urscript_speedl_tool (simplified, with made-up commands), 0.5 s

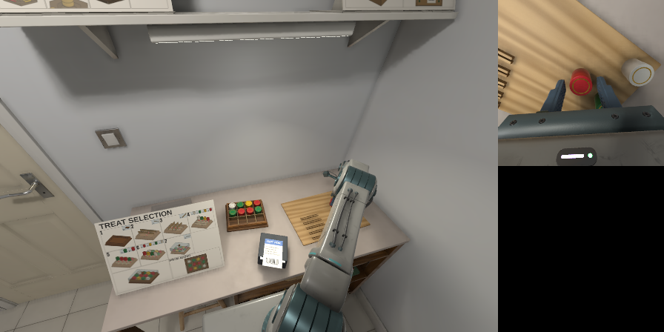R 463 808 673, 0 100 1, 60 -1 80, 50. Base. Head -14 40. Camera 856, 0 64 77, 100 0 0

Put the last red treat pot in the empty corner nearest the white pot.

speedl(in_tool([0.000, 0.001, -0.003, 0.00, 0.00, 0.00]), a=5)
rq_move(255)
set_base([0.000, 0.000, 0.000])
set_head([0.00, 0.00])
